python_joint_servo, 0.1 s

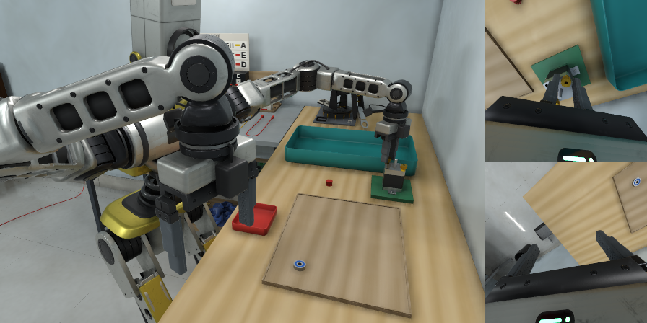R joints 125 44 -101 82 -67 107 -141, 462 -257 1099, 0 0 -100, 0 100 0, 110. L joints -46 103 39 76 101 -85 -20, 403 556 906, 0 -1 -100, 25 97 -1, 26. Torso joints 337. Base. Camera 732 -503 1369, -60 68 -42, 75 66 -3
right.servo_j([2.176, 0.772, -1.756, 1.440, -1.171, 1.865, -2.455])
right.gripper.move(0.110)
left.servo_j([-0.800, 1.802, 0.684, 1.323, 1.765, -1.486, -0.351])
left.gripper.move(0.026)
torso.move(0.337)
base.move(0.000, 0.000, 0.000)

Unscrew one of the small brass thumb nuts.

left.servo_j([-0.820, 1.801, 0.709, 1.321, 1.759, -1.494, -0.874])
